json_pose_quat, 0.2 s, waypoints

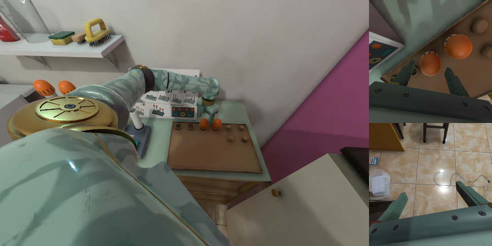R -203 -455 516, -41 -42 -81, -84 51 16, 110. L 513 358 870, -1 0 -100, -2 -100 0, 68. Base. Head 50 49. Camera 109 60 1394, 43 50 -75, 76 -65 0
{"right": {"position": [-0.203, -0.455, 0.516], "rotation": [0.300, 0.488, -0.816, 0.079], "gripper": 0.110}, "left": {"position": [0.513, 0.358, 0.870], "rotation": [0.001, 1.000, -0.011, -0.003], "gripper": 0.068}, "base": [0.000, 0.000, 0.000], "head": [0.867, 0.851]}

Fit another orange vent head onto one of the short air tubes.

{"left": {"position": [0.512, 0.358, 0.846], "rotation": [0.003, 1.000, -0.012, 0.000]}}
